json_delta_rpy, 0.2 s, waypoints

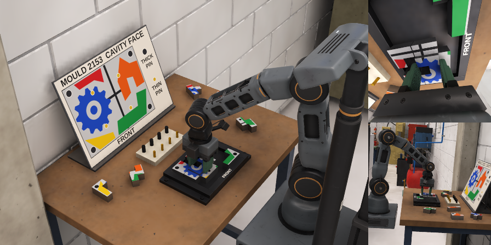R 374 98 50, 0 0 -100, -100 0 0, 43. Base. Camera -335 1098 1165, 48 -63 -62, -80 -60 -2

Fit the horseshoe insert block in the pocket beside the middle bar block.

{"arm": {"position": {"x": 0.0, "y": 0.1, "z": -0.1}, "grip": 0.62}, "base": {"forward": 0.2, "left": 0.0, "turn_left": 0.0}}
